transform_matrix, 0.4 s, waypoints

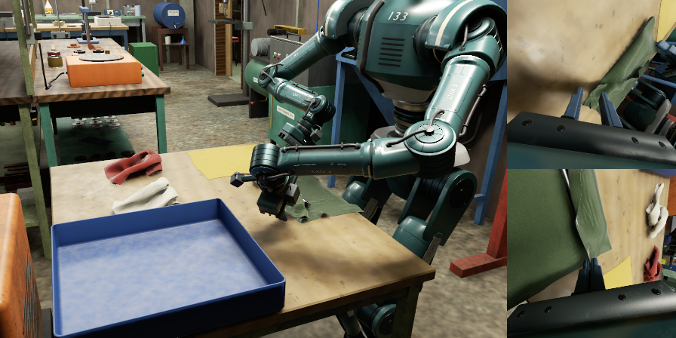R 321 -131 36, 64 0 -77, 77 1 64, 2. L 415 104 33, -46 -43 -78, -63 -47 62, 30. Base. Camera 873 958 518, -37 -85 -37, -92 40 2
right matrix: -0.009 0.770 0.638 0.321 1.000 0.011 0.000 -0.131 -0.007 0.638 -0.770 0.036; gripper: 0.002
left matrix: 0.629 -0.627 -0.460 0.415 -0.776 -0.466 -0.425 0.104 0.052 0.624 -0.779 0.033; gripper: 0.030
base: 0.000 0.000 0.000

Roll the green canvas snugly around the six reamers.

right gripper: 0.000
left matrix: 0.407 -0.736 -0.540 0.416 -0.913 -0.307 -0.271 0.097 0.034 0.603 -0.797 0.032
